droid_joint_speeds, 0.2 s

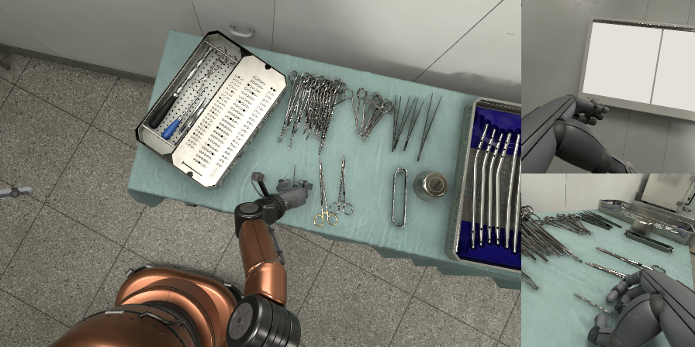R joints 19 67 7 87 51 -49 5, 620 -316 0, 55 9 -83, 16 -99 0, 10, tips 14 24 90, 14 56 91, 5 36 62, -8 34 55. L joints -9 -2 -6 134 -16 -35 51, 499 135 467, 64 -69 -35, -77 -52 -37, 81, tips 13 10 103, 18 -89 104, 3 -89 105, -11 -90 102. Torso joints 207. Camera 500 -255 1072, 11 3 -99, 22 -98 0

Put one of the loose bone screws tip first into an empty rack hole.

[0.01, 0.04, -0.01, -0.03, -0.03, 0.01, 0.02, 0.88, 0.000, 0.000, 0.000, 0.000, 0.000, 0.000, 0.000, 0.000, 0.000, 0.000, 0.000, 0.000, 0.00, 0.00, 0.00, 0.00, 0.01, 0.00, 0.00, 0.00, 0.000, 0.000, 0.000, 0.000, 0.000, 0.000, 0.000, 0.000, 0.000, 0.000, 0.000, 0.000, 0.000]
